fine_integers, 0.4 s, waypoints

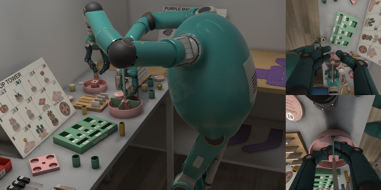R 343 47 67, -5 18 -98, -100 -2 5, 0, tips 0 -8 145, 12 7 146, -12 7 146. L 339 332 304, -1 0 -100, 100 -1 -1, 12, tips 0 15 145, 12 -14 146, -12 -14 146. Base. Camera -414 1702 914, 35 -84 -42, -93 -37 -4
34341,4678,6721,-21704,21295,2514,0,0,-800,14455,1151,691,14618,-1152,691,14626,33871,33202,30419,-22235,-22111,52,1226,0,1540,14537,1152,-1393,14622,-1151,-1399,14629,0,0,0

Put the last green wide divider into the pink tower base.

34338,4678,6209,-21701,21295,2510,0,0,1545,13065,1151,-1168,13656,-1152,-1172,13662,33872,33202,30419,-22234,-22111,53,1215,0,1568,14547,1152,-1335,14592,-1152,-1341,14598,-7,0,0
